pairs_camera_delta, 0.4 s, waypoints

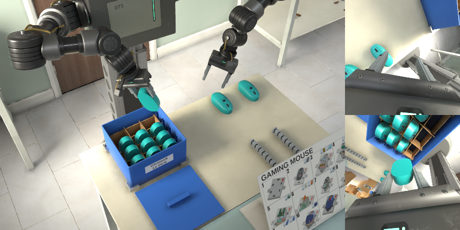R -102 -78 1419, 34 51 79, -93 3 38, 54. L 173 -142 1609, -32 76 57, -92 -38 -2, 75. Base. Camera 2078, -2 -68 -73

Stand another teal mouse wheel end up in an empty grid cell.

R: position x=-65 y=+24 z=-21 rotation rx=-11.7 ry=-22.5 rz=-12.4 grip=-9 | L: position x=+26 y=+3 z=+45 rotation rx=+11.6 ry=-11.4 rz=-24.3 | base forward=+0 left=+0 turn_left=+0.0
